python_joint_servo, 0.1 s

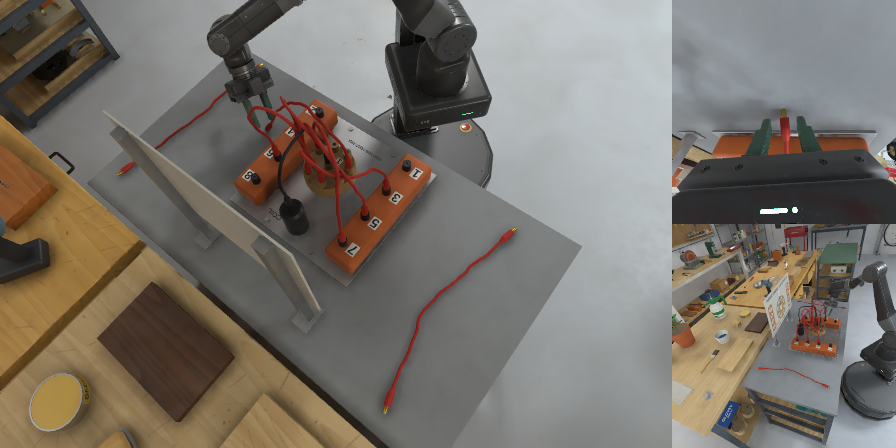R joints 83 42 72 32 73 51, 178 -524 40, 50 12 -86, -51 84 -18, 36. Torso joints 342. Base. Camera 970 -370 981, -43 -2 -90, 17 98 -10
arm.servo_j([1.457, 0.732, 1.255, 0.560, 1.270, 0.889])
arm.gripper.move(0.036)
torso.move(0.342)
base.move(0.000, 0.000, 0.000)

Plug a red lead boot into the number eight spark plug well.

arm.servo_j([1.433, 0.723, 1.287, 0.572, 1.232, 0.890])
